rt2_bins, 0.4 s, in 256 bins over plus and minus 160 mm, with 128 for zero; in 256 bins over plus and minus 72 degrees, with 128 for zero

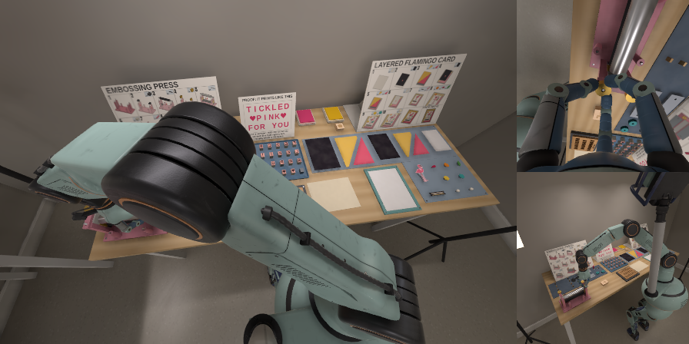R 234 539 133, -1 -1 -100, 96 -28 -1, 17, tips 0 -16 145, 16 2 145, -11 14 146. Base. Camera 37 202 694, 47 -7 -88, -14 -99 0

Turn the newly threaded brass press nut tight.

0 128 128 128 128 128 128 184 128 113 131 143 137 131 114 134 131 128 128 128
